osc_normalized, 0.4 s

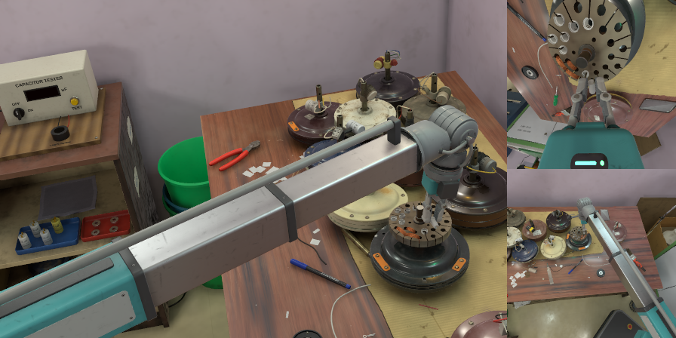R 398 846 933, -10 -12 -99, 65 74 -16, 11. Camera 820 -99 1811, -55 60 -58, 79 60 -13

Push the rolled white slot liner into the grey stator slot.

[-0.157, -0.134, 0.035, 0.432, 0.214, -0.040, 0.99]
